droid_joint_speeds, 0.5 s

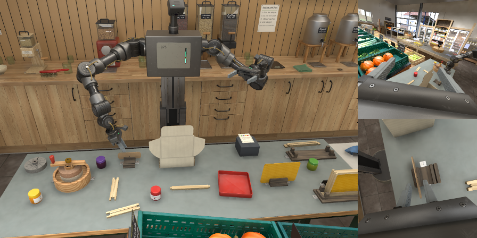R joints 80 43 -120 82 -38 16 -141, 522 -301 949, -2 40 -91, 100 6 0, 30. L joints 15 53 25 126 -59 10 -101, 500 336 1379, 68 -73 -7, -74 -68 -4, 110. Torso joints 937. Base. Camera 1799 -37 1910, -86 4 -51, 4 100 1

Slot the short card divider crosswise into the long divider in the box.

[-0.16, -0.09, -0.01, -0.18, 0.11, 0.01, -0.06, 0.73, 0.00, 0.00, 0.00, 0.00, 0.00, 0.00, 0.00, 0.00, 0.000, 0.000, 0.000, 0.000]
